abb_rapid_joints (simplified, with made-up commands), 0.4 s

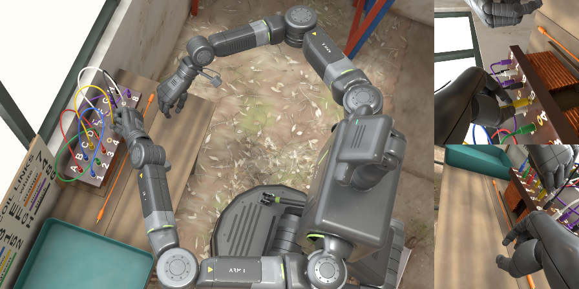R joints 72 49 -77 89 105 -48 -26, 524 -148 95, -9 23 -97, 56 82 14, 8, tips 15 30 124, 15 64 126, 7 43 74, -10 40 66, -21 39 59. L joints 90 22 -96 80 54 -27 -25, 659 -23 169, 78 2 -63, -3 100 0, 0, tips 15 -39 124, 16 -55 125, 6 -44 70, -10 -40 62, -21 -40 56. Torso joints 256. Base. Camera 341 439 1509, 1 -35 -94, -94 -32 10
T_ROB_R: MoveAbsJ [72.4,48.8,-76.7,88.5,105.1,-48.2,-26.2], v10, fine, tool0;
T_ROB_R: g_MoveTo 8.2;
T_ROB_R: Set_thumb [14.9,30.4,124.0];
T_ROB_R: Set_index [15.5,63.8,125.7];
T_ROB_R: Set_middle [6.6,43.3,73.8];
T_ROB_R: Set_ring [-9.6,40.5,66.0];
T_ROB_R: Set_little [-20.9,38.6,59.2];
T_ROB_L: MoveAbsJ [89.8,21.6,-95.9,80.4,54.0,-26.8,-25.1], v10, fine, tool0;
T_ROB_L: g_MoveTo 0.0;
T_ROB_L: Set_thumb [15.0,-38.9,124.1];
T_ROB_L: Set_index [16.1,-54.9,125.5];
T_ROB_L: Set_middle [6.5,-43.9,69.8];
T_ROB_L: Set_ring [-9.8,-40.4,61.8];
T_ROB_L: Set_little [-20.8,-39.7,55.7];
Set_torso [256.1];
Set_base [0.0,0.0,0.0];

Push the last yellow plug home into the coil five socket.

T_ROB_R: MoveAbsJ [72.4,48.7,-76.7,88.3,105.2,-48.3,-26.3], v10, fine, tool0;
T_ROB_R: g_MoveTo 8.3;
T_ROB_R: Set_index [15.4,64.8,126.1];
T_ROB_R: Set_middle [6.6,43.3,73.0];
T_ROB_R: Set_ring [-9.7,40.2,65.3];
T_ROB_R: Set_little [-20.6,38.6,59.1];
T_ROB_L: MoveAbsJ [88.7,21.9,-96.0,80.1,53.0,-26.1,-25.0], v30, fine, tool0;
T_ROB_L: g_MoveTo 0.6;
T_ROB_L: Set_thumb [17.0,-60.9,115.1];
T_ROB_L: Set_index [20.1,-32.9,115.5];
T_ROB_L: Set_middle [6.5,-43.9,65.9];
T_ROB_L: Set_ring [-9.8,-41.3,57.2];
T_ROB_L: Set_little [-21.1,-40.5,52.6];
